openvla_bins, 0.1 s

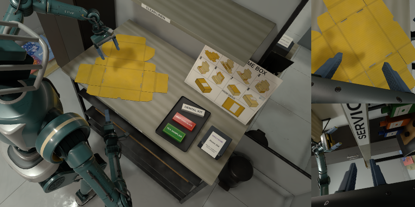R -256 54 1223, -23 -84 49, -8 52 85, 30. L -247 -278 1261, 26 70 67, -75 58 -31, 90. Base. Camera 1095, 9 -51 -85

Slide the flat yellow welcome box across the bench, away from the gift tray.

128 128 128 128 128 128 69 139 132 143 123 118 109 209 128 128 128
